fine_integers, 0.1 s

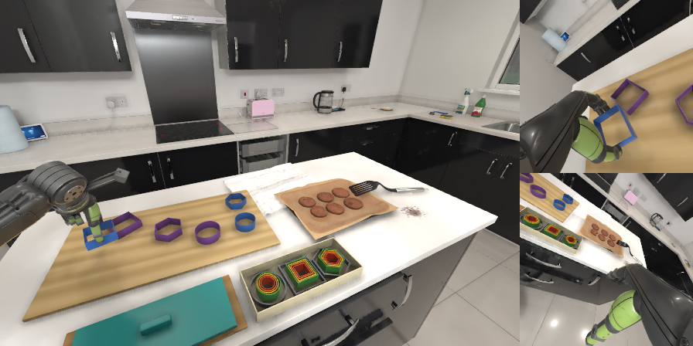R 448 -229 1198, 0 0 -100, 76 65 0, 96, tips 15 -12 123, 21 106 124, 4 106 125, -13 107 122, -28 104 102. L 258 648 1041, 1 0 -100, -33 -94 0, 64, tips 15 -7 124, 24 -86 125, 6 -86 125, -10 -40 59, -21 -40 54. Base. Camera 99 49 1440, 76 46 -46, 52 -86 0
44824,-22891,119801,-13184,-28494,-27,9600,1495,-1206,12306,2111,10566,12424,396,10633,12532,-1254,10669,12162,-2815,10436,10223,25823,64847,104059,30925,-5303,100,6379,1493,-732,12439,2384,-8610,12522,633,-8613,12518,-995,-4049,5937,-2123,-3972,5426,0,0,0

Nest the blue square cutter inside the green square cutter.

44811,-22942,119790,-13182,-28487,-49,9600,1492,-1200,12307,2112,10562,12425,393,10631,12533,-1256,10666,12164,-2816,10434,10224,27670,60617,104432,30418,-7747,25,4931,1572,-1582,12428,2367,-8189,12524,629,-8134,12438,-1001,-4114,5766,-2119,-4074,5262,-19,-3,1
